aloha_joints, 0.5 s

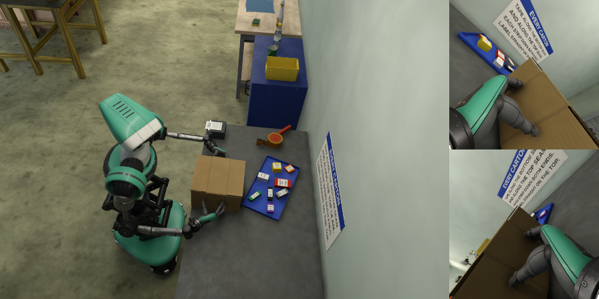R joints -2 13 5 108 95 -51 14, 475 -113 900, 6 100 0, 100 -6 -3, 96, tips 14 -12 123, 21 103 125, 4 106 125, -13 106 121, -27 100 104. L joints 1 34 0 100 121 -47 3, 487 177 898, 2 -100 -1, -100 -2 2, 96, tips 13 11 123, 21 -104 125, 4 -106 125, -12 -106 121, -28 -104 102. Torso joints 233. Base. Camera 579 -1037 2457, -4 65 -76, 100 9 3
[0.017, 0.589, 0.002, 1.737, 2.118, -0.818, 0.050, 1.00, 0.013, 0.011, 0.123, 0.021, -0.104, 0.125, 0.004, -0.106, 0.125, -0.012, -0.106, 0.121, -0.028, -0.104, 0.102, -0.032, 0.231, 0.090, 1.889, 1.662, -0.894, 0.242, 1.00, 0.014, -0.012, 0.123, 0.021, 0.103, 0.125, 0.004, 0.106, 0.125, -0.013, 0.106, 0.121, -0.027, 0.100, 0.104, 0.233, 0.000, 0.000, 0.000]

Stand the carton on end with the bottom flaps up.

[0.070, 0.946, -0.097, 1.940, 2.010, -0.661, 0.740, 1.00, 0.017, 0.012, 0.123, 0.021, -0.105, 0.125, 0.004, -0.104, 0.125, -0.012, -0.106, 0.121, -0.028, -0.104, 0.103, 0.054, 0.424, 0.037, 2.077, 1.392, -0.947, 1.010, 1.00, 0.014, -0.009, 0.123, 0.021, 0.105, 0.125, 0.005, 0.106, 0.125, -0.013, 0.106, 0.121, -0.028, 0.104, 0.103, 0.233, 0.000, 0.000, 0.000]
